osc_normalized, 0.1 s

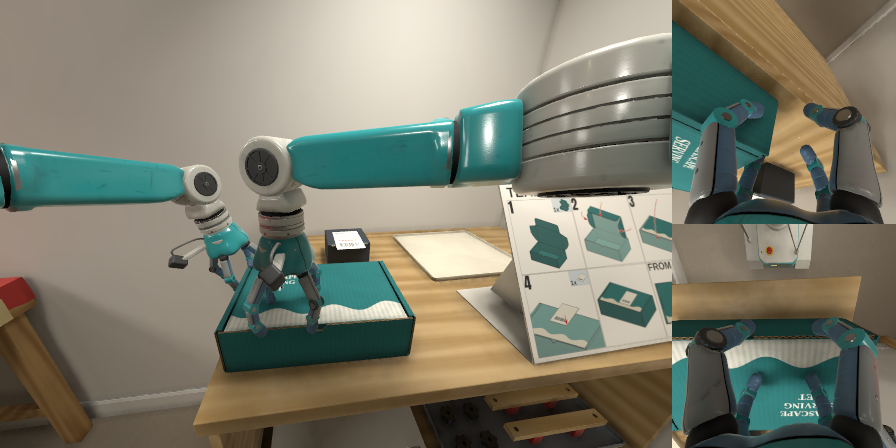R 449 35 98, -6 0 -100, 71 70 -5, 82, tips 0 -48 123, 48 0 123, 0 47 123, -48 0 123. L 614 149 60, 13 -26 -96, 5 97 -25, 61, tips 0 37 123, 37 0 124, 0 -37 123, -37 0 123. Base. Camera 169 -9 342, 93 -9 -35, -10 -100 0

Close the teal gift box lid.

[0.000, 0.000, 0.000, 0.000, 0.000, 0.000, -0.31, 0.000, 0.000, 0.000, 0.000, 0.000, 0.000, 0.000, 0.007, -0.001, 0.000, 0.000, 0.000, 0.000, 0.000, 0.000, 0.000, 0.000, 0.000, 0.05, 0.000, 0.000, 0.000, 0.000, 0.000, 0.000, 0.000, 0.007, 0.000, 0.000, 0.000, 0.000, 0.000, 0.000, 0.000]
